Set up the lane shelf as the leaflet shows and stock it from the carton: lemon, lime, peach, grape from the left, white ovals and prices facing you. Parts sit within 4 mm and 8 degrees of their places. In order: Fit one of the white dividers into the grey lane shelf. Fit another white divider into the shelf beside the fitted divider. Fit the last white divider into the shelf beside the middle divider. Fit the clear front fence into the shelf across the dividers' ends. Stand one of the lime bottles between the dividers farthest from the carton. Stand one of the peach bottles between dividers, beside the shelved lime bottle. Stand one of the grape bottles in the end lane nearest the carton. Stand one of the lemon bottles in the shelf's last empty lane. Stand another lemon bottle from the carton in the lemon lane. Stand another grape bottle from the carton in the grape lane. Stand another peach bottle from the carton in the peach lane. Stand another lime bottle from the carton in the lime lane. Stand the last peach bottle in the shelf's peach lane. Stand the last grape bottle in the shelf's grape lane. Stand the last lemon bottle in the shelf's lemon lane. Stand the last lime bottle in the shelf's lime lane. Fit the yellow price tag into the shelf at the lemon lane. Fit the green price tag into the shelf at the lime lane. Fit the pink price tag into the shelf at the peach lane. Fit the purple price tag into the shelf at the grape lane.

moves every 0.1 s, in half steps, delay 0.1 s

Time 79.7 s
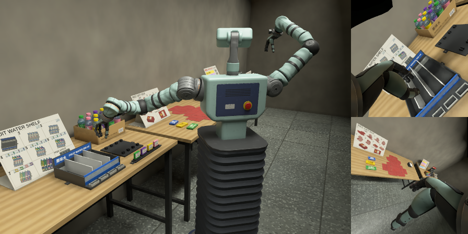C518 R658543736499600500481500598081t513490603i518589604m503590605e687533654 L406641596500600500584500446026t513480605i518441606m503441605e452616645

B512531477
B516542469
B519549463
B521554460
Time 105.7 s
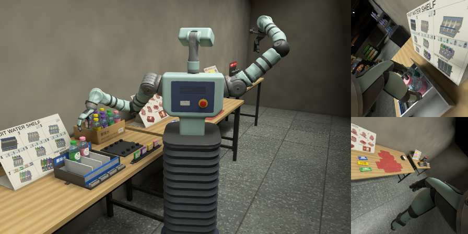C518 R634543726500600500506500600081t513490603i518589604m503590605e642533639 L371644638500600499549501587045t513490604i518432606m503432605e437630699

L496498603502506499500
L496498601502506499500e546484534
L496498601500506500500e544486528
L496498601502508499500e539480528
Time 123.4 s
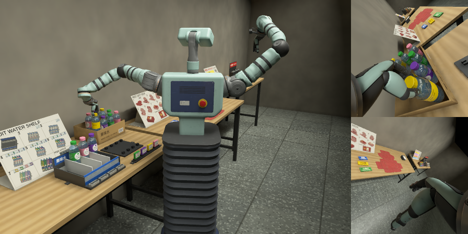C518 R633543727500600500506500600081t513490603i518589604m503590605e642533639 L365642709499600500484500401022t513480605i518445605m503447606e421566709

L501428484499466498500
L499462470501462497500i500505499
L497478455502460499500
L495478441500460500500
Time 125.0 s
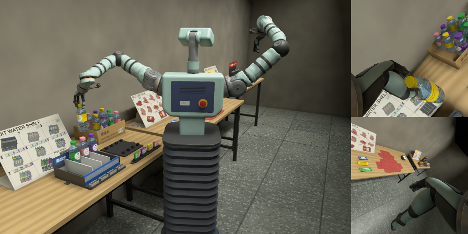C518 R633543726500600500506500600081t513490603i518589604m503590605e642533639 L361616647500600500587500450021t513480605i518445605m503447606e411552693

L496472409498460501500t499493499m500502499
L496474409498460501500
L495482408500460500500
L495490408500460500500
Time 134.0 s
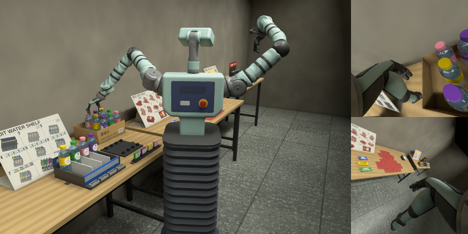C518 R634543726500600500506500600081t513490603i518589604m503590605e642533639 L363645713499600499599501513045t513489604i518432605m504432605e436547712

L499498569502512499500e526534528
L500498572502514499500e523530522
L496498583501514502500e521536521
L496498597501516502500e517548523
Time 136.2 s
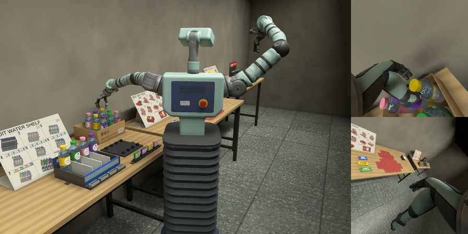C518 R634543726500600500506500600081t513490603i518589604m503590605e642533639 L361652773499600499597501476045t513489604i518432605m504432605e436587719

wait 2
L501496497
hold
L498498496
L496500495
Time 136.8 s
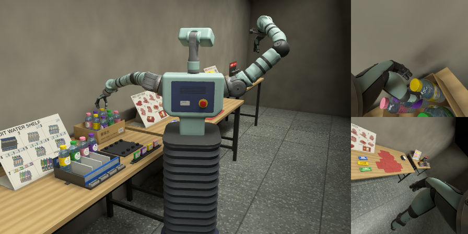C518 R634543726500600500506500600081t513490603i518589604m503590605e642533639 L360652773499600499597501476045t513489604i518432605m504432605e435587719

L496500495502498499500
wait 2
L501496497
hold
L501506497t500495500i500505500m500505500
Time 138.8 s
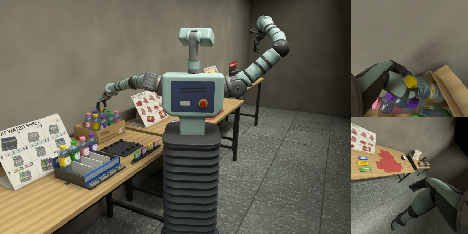C518 R634543726500600500506500600081t513490603i518589604m503590605e642533639 L359658772500600500597500477022t513479604i518444605m504445605e433593717

Lt501494499
L501494497m500504499
L501484497
L501470497
L501446497
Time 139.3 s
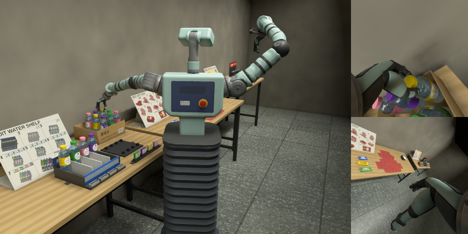C518 R633543727500600500506500600081t513490603i518589604m503590605e642533639 L359657772500600500597500477021t513479604i518444605m504446605e434591717

L503422497
L505412496
L503412497
L501414497
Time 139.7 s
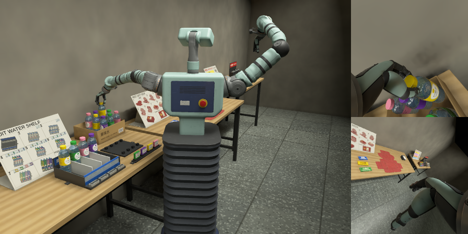C518 R633543727500600500506500600081t513490603i518589604m503590605e642533639 L360642772500600500597500477021t513479604i518444605m504447605e438579720

L500416496
L500416496
L502416495
L503422483
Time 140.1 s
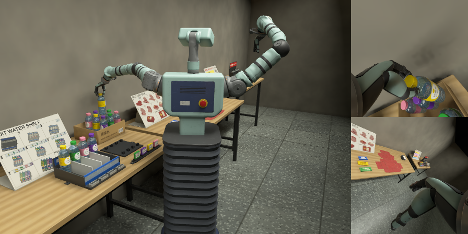C518 R633543727500600500506500600081t513490603i518589604m503590605e642533639 L359624772500600500597500477021t513479604i518444605m504447605e440568720

L504430470
L504454452500498500500e522442494
L504480437e518434487
L505492419498496501500e513422476
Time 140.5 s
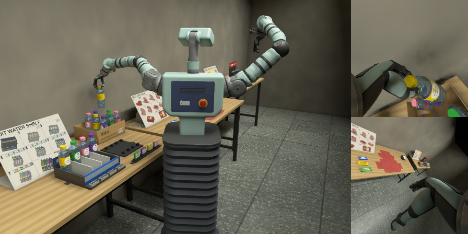C518 R634543727500600500506500600081t513490603i518589604m503590605e642533639 L360613765500600501597501478021t513479604i518444605m504447605e444554718

L505496405e507420468
L508496402499496498500e500426462
L508496402e493432457
L505494401497496499500e486434449
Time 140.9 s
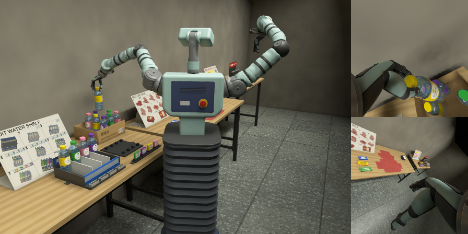C518 R633543726500600500506500600081t513490603i518589604m503590605e642533639 L361613745500600501598500480021t513479604i518444605m504447605e444536709

L505494401497496499500e478438442
L505494401500496500500t499494499m500502499e476444438
L505494401500496500500e479452439
L505494401497496499500e479458439
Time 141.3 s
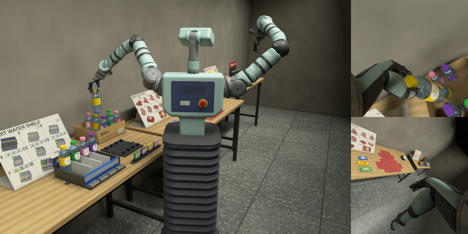C518 R633543726500600500506500600081t513490603i518589604m503590605e642533639 L362613723500600501598501482021t513479604i518444605m504447605e439523695

L505494401497496499500e481464440
L505494401500496500500e484468441
L505494401500494500500
L505492401
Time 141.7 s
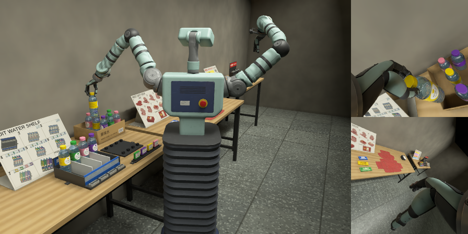C518 R633543726500600500506500600081t513490603i518589604m503590605e642533639 L363613705500600500599500484021t512479605i518444605m504446605e436517684

L505492401498496501500
L503492402498496501500e491482447
L503492402497496499500e492486449
L505492401499496498500e493486446
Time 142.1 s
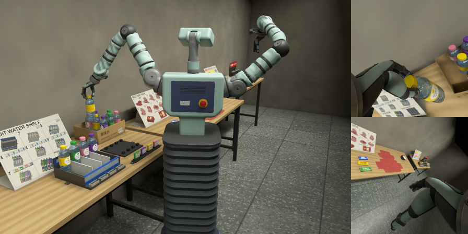C518 R633543726500600500506500600081t513490603i518589604m503590605e642533639 L365612680500600500599500487021t512479605i518444605m504446605e433511668

L505490401500496500500e496488447
L503490402498496501500e499492463
L506492403498494501500e499498483
L507492404e496502491
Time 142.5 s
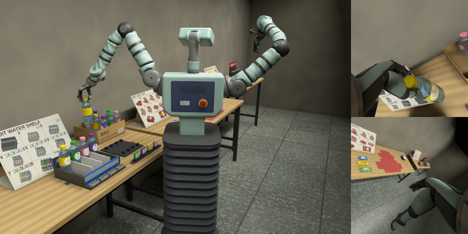C518 R633543726500600500506500600081t513490603i518589604m503590605e642533639 L366611659500600501599500490021t512479605i518444605m504446605e432509659

L507490404498496501500e489506494
L504490403t501493498m500503499e481512502
L504490403497496499500e473520512
L507492404497496499500e465528516
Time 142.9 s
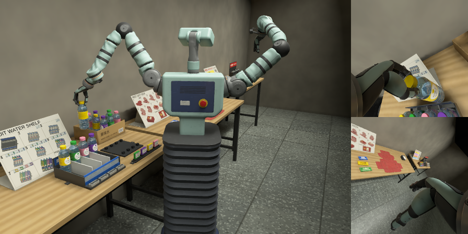C518 R634543726500600500506500600081t513490603i518589604m503590605e642533639 L367610637500600501600500492021t512478604i518444605m504446605e428512659

L505492405498496501500e456536514
L504494403500496500500e446546507
L506494403500496500500e441554501
L507494404498496501500e439560493
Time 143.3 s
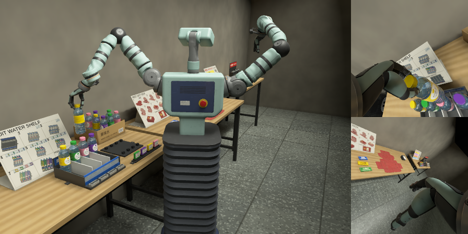C518 R633543726500600500506500600081t513490603i518589604m503590605e642533639 L368610616500600501600500495021t513478604i518444605m503446605e416521660

L505494405498496501500e437568483
L505496405498496501500e438578471
L506498407498496501500e441586463
L506502418498496501500e451584461
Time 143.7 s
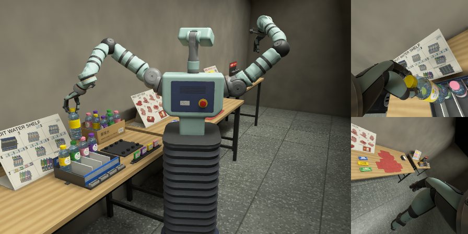C518 R633543726500600500506500600081t513490603i518589604m503590605e642533639 L369610595500600500600500498021t513478604i518444605m503447605e403539655

L507510433500496500500e464572459
L506538451500496500500e473566464
L505562467498496501500
L503566483499496503500
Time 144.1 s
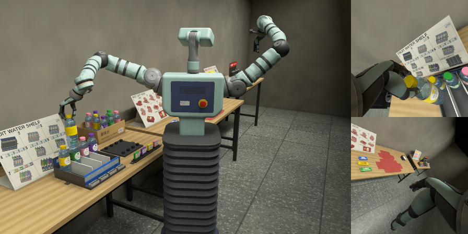C518 R633542726500600500506500600081t513490603i518589604m503590605e642533639 L370616581501600500600499501021t513478604i518444605m503447605e396554646

L501560497499496503500
L502556504
L502552504500498500500
L502536504500498500500
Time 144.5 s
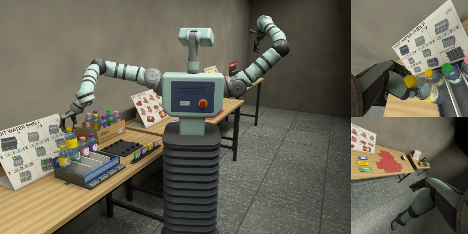C518 R633543726500600500506500600081t513490603i518589604m503590605e642533639 L370631579500600500600500503021t513478604i518444605m503447605e394560643

L503518503
L503504501
hold
hold
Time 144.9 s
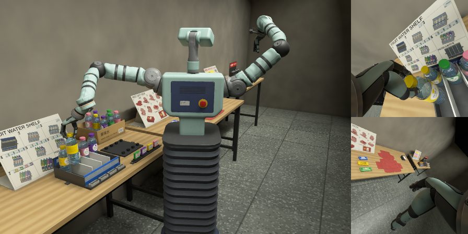C518 R633543726500600500506500600081t513490603i518589604m503590605e642533639 L370636579500600500600500503021t513478604i518444605m503447605e394562642

hold
hold
L503494503
L505492506
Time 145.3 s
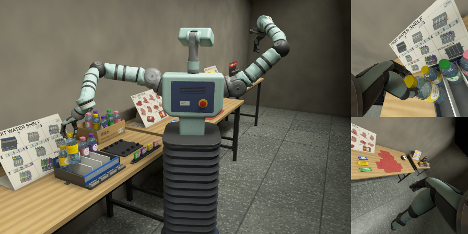C518 R633543726500600500506500600081t513490603i518589604m503590605e642533639 L370636579500600500600500503021t513478604i518444605m503447605e394562643

hold
hold
hold
hold
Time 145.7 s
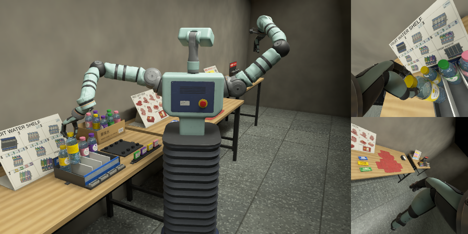C518 R633543726500600500506500600081t513490603i518589604m503590605e642533639 L370635580500600500600500503021t513478604i518444605m503447605e394561643

hold
hold
hold
hold
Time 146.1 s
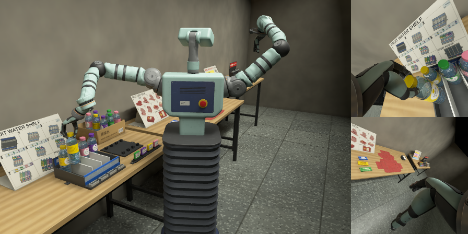C518 R633543726500600500506500600081t513490603i518589604m503590605e642533639 L370636580500600500600500503021t513478604i518444605m503447605e394561643

L501494502500514500500
L501494502500530500500
L503496501500536500500
L503496501500536500500
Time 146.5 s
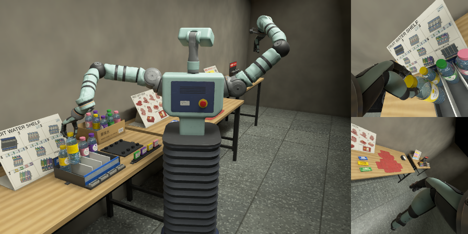C518 R633543726500600500506500600081t513490603i518589604m503590605e642533639 L370635580500600500599500489021t513478604i518444605m503447605e394565640

L503494501500534500500
L503494501500534500500t501494499
L503494501500536500500
L501494502501536502500
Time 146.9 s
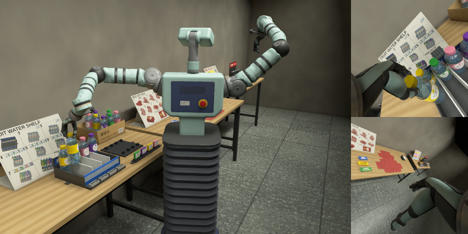C518 R633543726500600500506500600081t513490603i518589604m503590605e642533639 L370636580500600500593500462021t513478604i518444605m503447605e394570636

L501494502501534502500
L503494501500534500500
L503494501500534500500
L501494502500534500500
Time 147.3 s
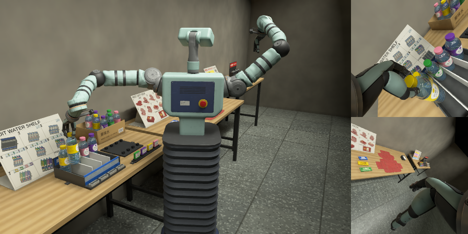C518 R633543726500600500506500600081t513490603i518589604m503590605e642533639 L370635580500600500579500439021t513479604i518444605m503447605e395573631

L502494504500536500500
L502494504500536500500
L503494501500534500500
L503494501501534502500
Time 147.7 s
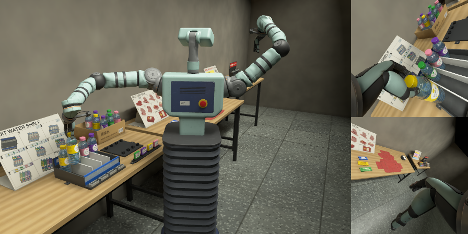C518 R633543726500600500506500600081t513490603i518589604m503590605e642533639 L370635580500600500559500419021t513479604i518444605m503447605e396576627

L503494501501534502500
L501494502500532500500
L502494504498520501500
hold
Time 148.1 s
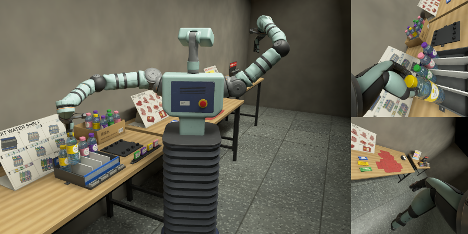C518 R633542726500600500506500600081t513490603i518589604m503590605e642533639 L370635580500600500538500407021t513479604i518444605m503447605e397577624

L503492503500500500500
hold
L501494502
hold
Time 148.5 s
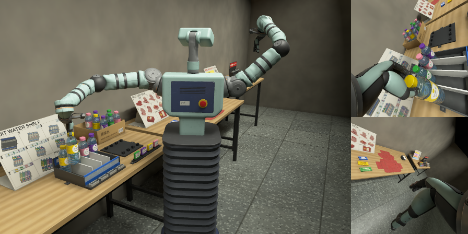C518 R633543726500600500506500600081t513490603i518589604m503590605e642533639 L370635580500600500537500407021t513479604i518444605m503447605e397577624

hold
hold
hold
Lt499494499
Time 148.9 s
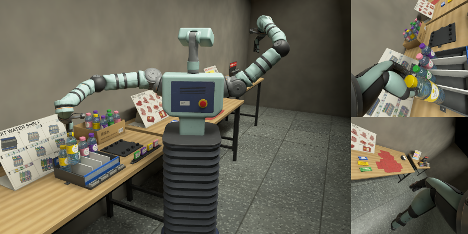C518 R633542726500600500506500600081t513490603i518589604m503590605e642533639 L370635580500600500537500407021t513479604i518444605m503447605e397577624

hold
hold
hold
hold
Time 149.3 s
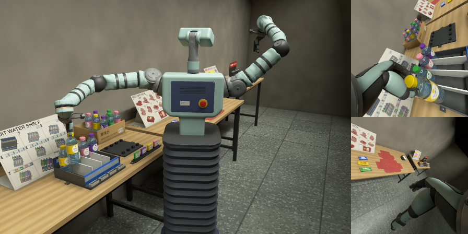C518 R633543726500600500506500600081t513490603i518589604m503590605e642533639 L370635580500600500537500407021t512479604i518444605m503447605e397577624

hold
hold
hold
hold
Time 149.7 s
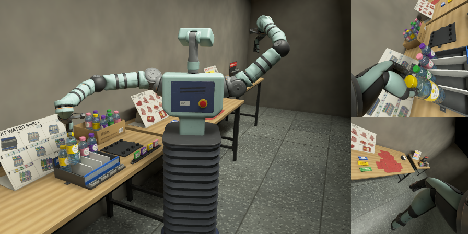C518 R633543726500600500506500600081t513490603i518589604m503590605e642533639 L370635580500600500537500407021t512479604i518444605m503447605e397577624

hold
hold
L497502503503500501500
L493510503505500502500
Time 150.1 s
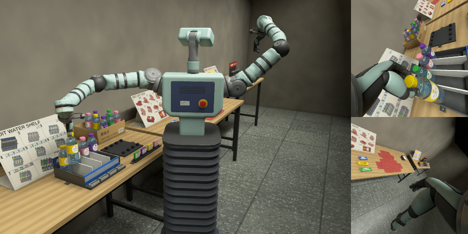C518 R633543726500600500506500600081t513490603i518589604m503590605e642533639 L370636580500600501537501407021t512479604i518444605m503447605e397578623

L495516502
L497520503
L501522506
L504524509
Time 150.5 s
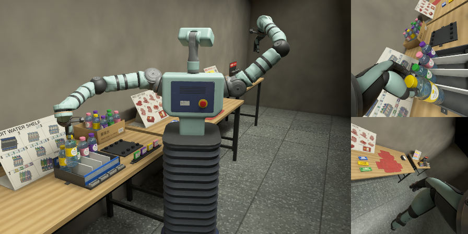C518 R633542726500600500506500600081t513490603i518589604m503590605e642533639 L369641580499600503537503407021t512479604i518444605m503447605e398581622

L503536507
L500548504t501494499i499504499
L499546503
L500536500
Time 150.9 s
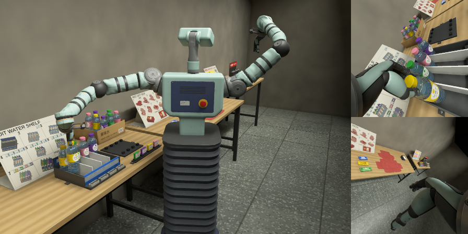C518 R633543726500600500506500600081t513490603i518589604m503590605e642533639 L369651581499600503537503407021t513479604i518444605m503447605e399587621

L500520500
L501508502
hold
hold
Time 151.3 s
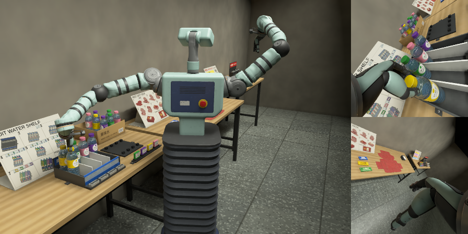C518 R633542726500600500506500600081t513490603i518589604m503590605e642533639 L368656581499600503537503407021t513479604i517444605m503447605e400590620

hold
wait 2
Lt500497500i500502500m500501500
Lt500501500i500500501m500501500
L501492502i500499500m500499500
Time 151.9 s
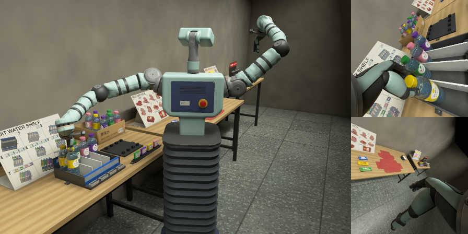C518 R633543726500600500506500600081t513490603i518589604m503590605e642533639 L368656581499600503537503407022t513479605i517443605m503446606e400590620

L501492502t500502500i500498500m500498500
L501492502i500498499m500497499
L503490501t500502500i500497500m500497500
L503478501t500508499i500491499m500489499
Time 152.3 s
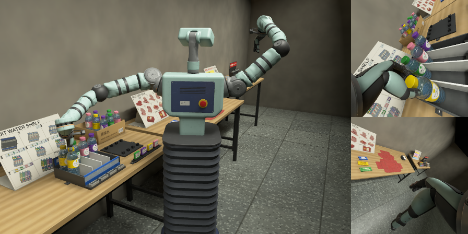C518 R633543726500600500506500600081t513490603i518589604m503590605e642533639 L368655581499600503537503407027t513482605i517440605m503443605e400589620

L501464506t500510500i500488500m500488500
L502454523500494500500t500506500i500492500m500491500
L504452547500486500500i500498500
L502466576500476500500i500502500
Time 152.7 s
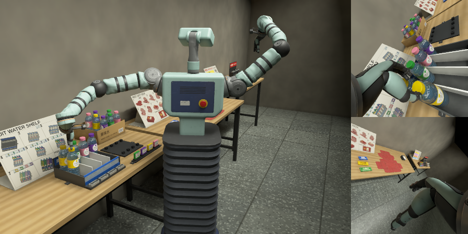C518 R634543725500600500506500600081t513490603i518589604m503590605e642533639 L369647586498600502542503409046t513490605i517431605m503432605e396581628

L501482598499468498500
L505490608499466498500
L507494607499466498500
L507496607501466497500e518400553
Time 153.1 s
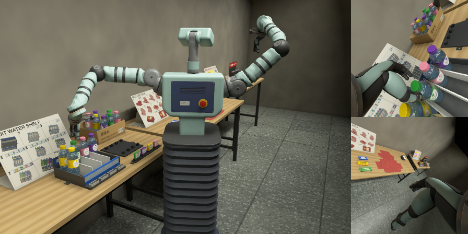C518 R633543726500600500506500600081t513490603i518589604m503590605e642533639 L369645608497600501564502423045t513489605i517433605m503432605e394560645

L509496606501466497500e522422558
L507498611501466497500e526430563
L505498612502468499500
L503496608500468500500
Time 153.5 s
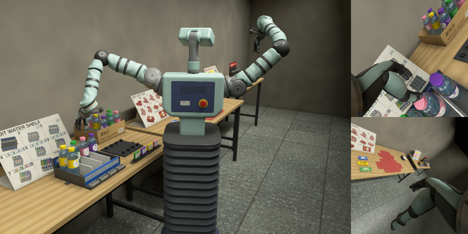C518 R634543726500600500506500600081t513490603i518589604m503590605e642533639 L370645632498600501582502443045t513489605i517433605m503432605e400544657

L504496606500466500500
L504498606502466499500
L505496603502466499500
L505496601501466497500
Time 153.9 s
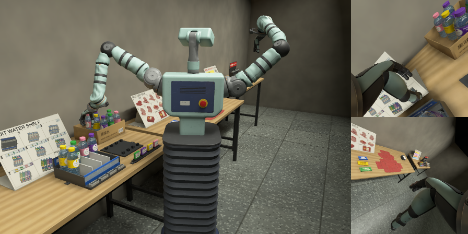C518 R634543726500600500506500600081t513490603i518589604m503590605e642533639 L371645655498600500594502467045t513489605i517433605m503432605e407534666

L503496602499468498500
L504496604500468500500
L504498606500466500500e548502590
L504498606500466500500e561512600
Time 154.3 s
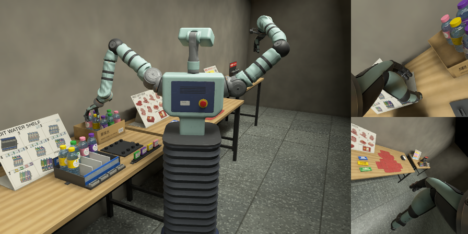C518 R634543726500600500506500600081t513490603i518589604m503590605e642533639 L372645678499600499600501492045t513489605i517433605m503432605e417533684

L504496606502466499500e579522609
L505496603502466499500e594538615
L505496603500466500500e613558618
L504498604501466502500
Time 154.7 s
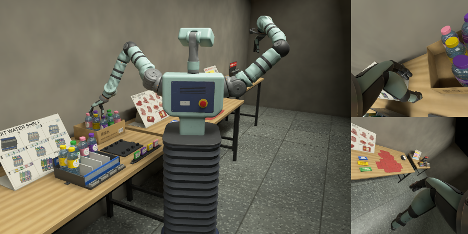C518 R634543726500600500506500600081t513490603i518589604m503590605e642533639 L373645702499600499598501519045t513489605i517433605m503432605e437541709

L505502601503466501500
L505508592502468499500
L504518577501472497500
L502526547500484500500
